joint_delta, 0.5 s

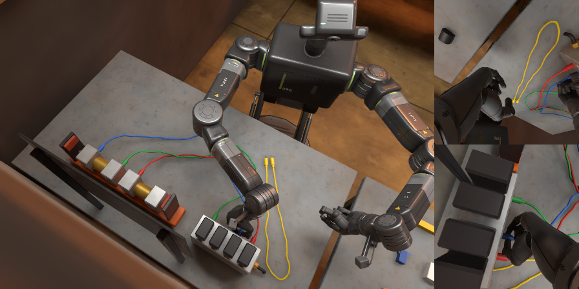R joints 102 11 -90 62 -102 94 -7, 653 -66 900, 48 35 -80, -34 -77 -54, 1, tips 14 36 104, 19 58 107, 6 45 62, -11 43 56, -22 42 50. L joints 108 37 -89 66 -53 98 -74, 535 140 1001, -36 -86 -35, -3 -36 93, 14, tips 17 -26 107, 18 -68 108, 6 -43 74, -10 -41 66, -21 -39 60. Torso joints 197. Base. Camera 855 -111 1943, -43 -11 -90, -29 96 2

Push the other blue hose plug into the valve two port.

R502527493573477487524499t506521486i504477485m500500500r500500500l500500500 L501503500505500499502500t500500500m500499499r500500500l500500500 B501500500
